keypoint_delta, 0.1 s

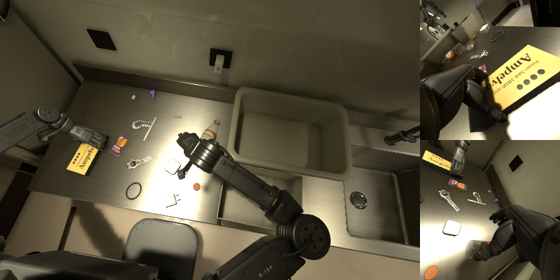R -50 664 227, 0 100 -1, -56 1 83, 77, tips 13 -6 104, 17 84 106, 4 84 105, -10 85 102, -23 84 88. L -477 838 310, 0 100 -7, -96 2 30, 81, tips 13 9 104, 17 -86 105, 3 -85 106, -11 -85 102, -24 -88 86. Base. Camera 1666, 4 92 38, 100 -5 0

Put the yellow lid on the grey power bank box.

R511456528509500504489499499t500500500i500500500m500501500r500500500l500500500 L500478501501501499502500500t500501500i500498500m500497500r500497500l500498499
